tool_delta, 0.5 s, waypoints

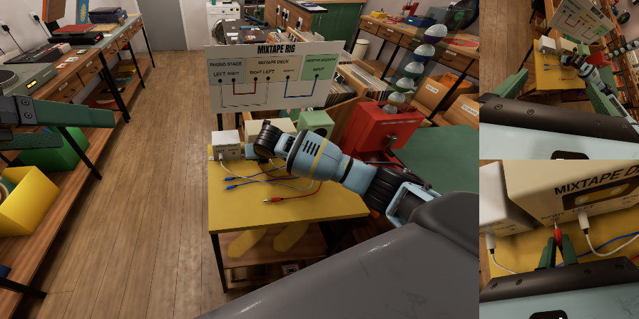R 68 533 548, -7 84 54, 99 0 12, 14. L -212 154 208, 41 56 72, 89 -42 -18, 110. Base. Camera 1403, 0 70 71, 100 0 0

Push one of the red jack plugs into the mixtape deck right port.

R511500507500501500486 L500500500 B500500500
